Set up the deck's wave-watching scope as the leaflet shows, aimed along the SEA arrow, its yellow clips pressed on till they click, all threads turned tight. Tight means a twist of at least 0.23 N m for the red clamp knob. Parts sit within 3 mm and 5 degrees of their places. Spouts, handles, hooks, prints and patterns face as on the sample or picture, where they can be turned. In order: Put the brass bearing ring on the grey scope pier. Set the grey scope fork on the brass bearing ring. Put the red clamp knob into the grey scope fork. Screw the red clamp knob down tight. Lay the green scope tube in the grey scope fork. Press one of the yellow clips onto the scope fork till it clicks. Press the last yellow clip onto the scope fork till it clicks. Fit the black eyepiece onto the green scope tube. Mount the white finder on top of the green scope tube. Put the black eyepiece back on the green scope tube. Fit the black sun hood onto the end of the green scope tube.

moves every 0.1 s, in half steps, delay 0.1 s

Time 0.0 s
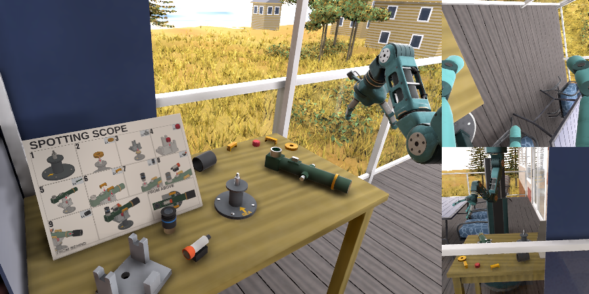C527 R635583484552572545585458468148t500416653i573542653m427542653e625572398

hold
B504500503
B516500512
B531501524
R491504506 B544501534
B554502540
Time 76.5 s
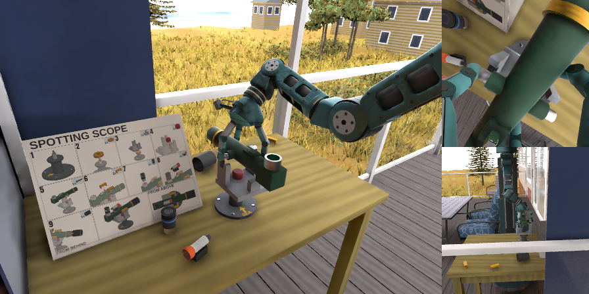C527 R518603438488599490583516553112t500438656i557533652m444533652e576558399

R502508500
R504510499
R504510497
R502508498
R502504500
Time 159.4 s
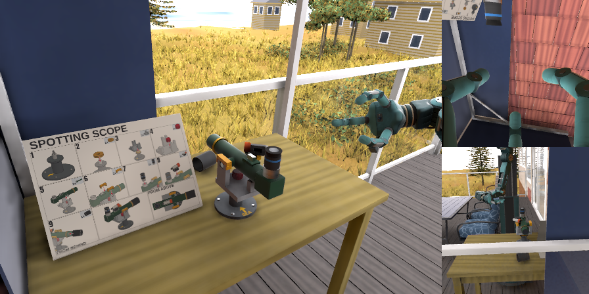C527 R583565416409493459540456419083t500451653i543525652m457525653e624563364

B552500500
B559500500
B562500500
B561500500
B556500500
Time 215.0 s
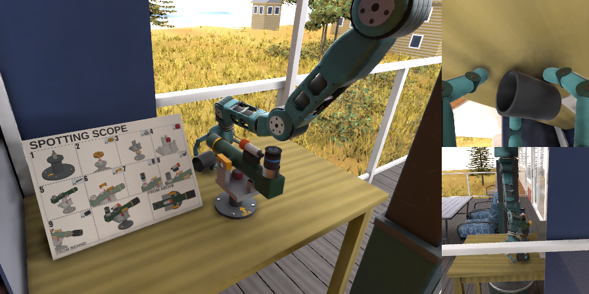C527 R495643499458591497443471423086t500450652i544526652m455526653e550576436

Rt500497500
Rt500496500
Ri491495500m509495500
Ri486492500m514492500
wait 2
Ri490494499m510494498
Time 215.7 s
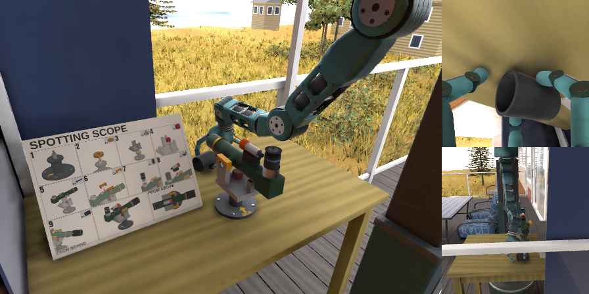C527 R495643499458591497443471423072t500449652i535520653m465520653e550577436

Ri485492498m515491497
Ri483490497m519489495
Ri481489495m520489494
Ri480488494m520488494
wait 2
R500470500
R500438500
R498444502i493496497m508495498
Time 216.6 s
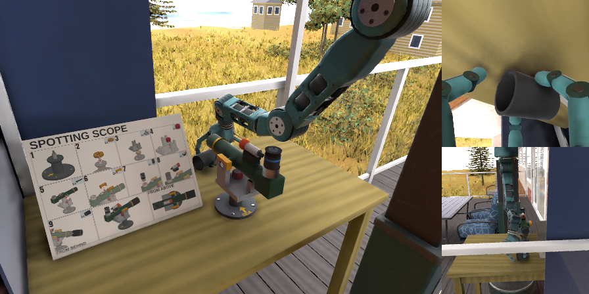C527 R495637499458591497443471423073t500446652i534520654m465520653e550577435

R502476498i489494496m512493497
Ri487493495m516491495
Ri483490495m519489494
Ri480488494m520488494
Rm520488494
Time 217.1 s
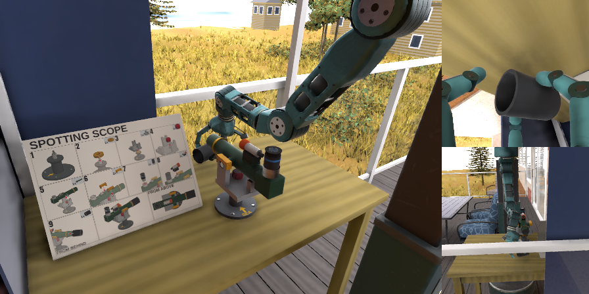C527 R495634499458590496443470423073t500446653i535520653m466520653e550577435

R500500502
R501500504
hold
hold
hold
R497482496500486500500
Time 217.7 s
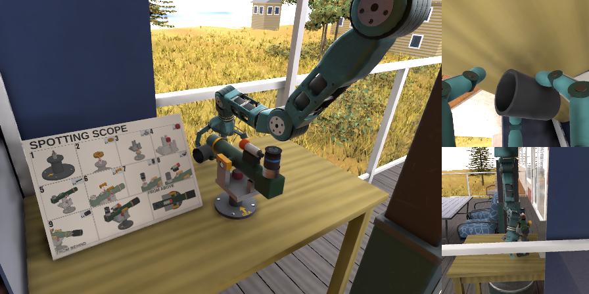C527 R495634499458590496444470423073t500446653i535520653m466520653e550577436

R493466493500472500500
R491466493500466500500
R491474493500464500500
R489478494500462500500
R489478494500462500500
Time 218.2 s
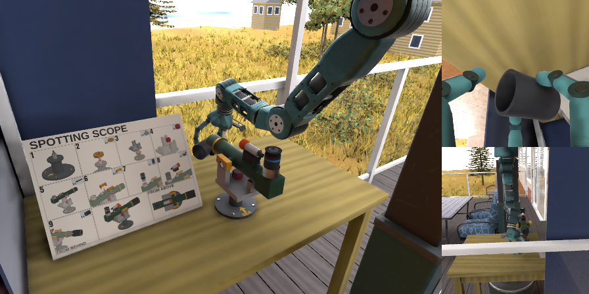C527 R493627498460591485466470411073t500446653i535520653m466520653e549575438

R489476492500464500500
R491474491498464500500
R490472489498464500500
R490472489500464500500
R490474487500464500500
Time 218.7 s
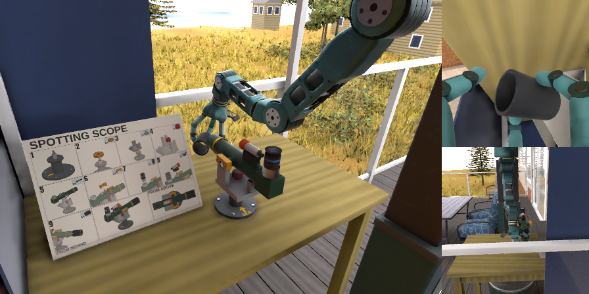C527 R491621495468591472497470405073t500446653i535520653m466520653e547572441

R490474487500464500500
R490478487500464500500
R490480489500464502500
R492482489500464502500
R492482489500464500500
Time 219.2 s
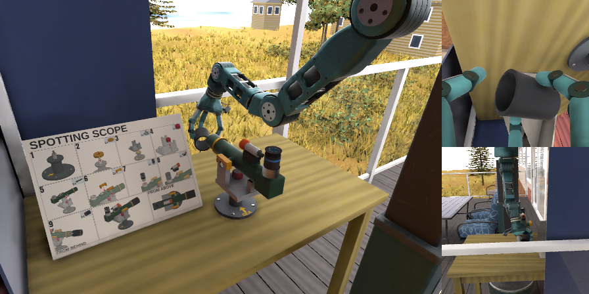C527 R488614491478591464529470409073t500446653i535520653m466520653e544569444

R492480489500464500500
R494480489500466500500
R503480479498468500500
R511482470498472500500
R510490476500484500500
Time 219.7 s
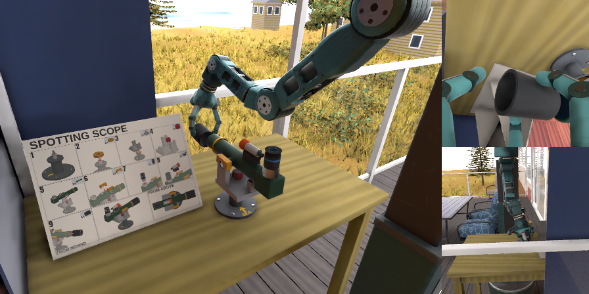C527 R488609487491590458556470423073t500446653i535520653m466520653e542567446

R504496489
hold
R500500502498500500500
hold
hold
